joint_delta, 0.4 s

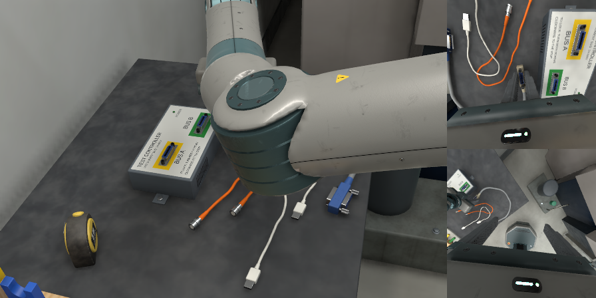R joints 106 -3 -86 57 -79 101 -119, 672 88 388, 0 0 -100, 0 -100 0, 128. L joints 63 47 -69 76 72 -86 170, 675 409 29, 0 -1 -100, 59 81 0, 17. Torso joints 744. Camera 47 727 622, 69 -31 -65, -47 -88 -8

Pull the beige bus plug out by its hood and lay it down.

R500499500498500500499500 L496497499493497504496483
